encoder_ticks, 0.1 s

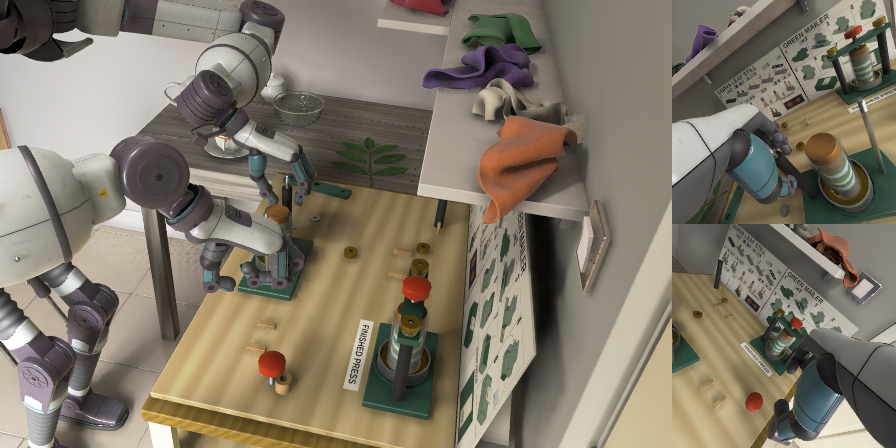R joints 104 70 -77 119 69 -60 32, 687 -276 231, 2 1 -100, 93 37 2, 29, tips 24 24 134, 25 92 135, 8 54 93. L joints 96 46 -86 135 24 -98 95, 617 101 148, 20 3 -98, -96 -20 -20, 33, tips 22 -32 153, 34 -85 154, 9 -85 154. Torso joints 452. Base. Camera 936 -907 841, -16 80 -58, 97 24 6
3236,2842,1172,3402,2830,1365,2407,29,24,24,134,25,92,135,8,54,93,3139,2574,1072,3581,2323,933,3129,33,22,-32,153,34,-85,154,9,-85,154,452,0,0,2048

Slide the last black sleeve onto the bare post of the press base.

3236,2842,1172,3402,2830,1365,2407,29,24,24,134,25,92,135,8,54,93,3146,2573,1082,3585,2336,925,3124,33,22,-31,153,34,-85,154,9,-85,155,452,0,0,2048
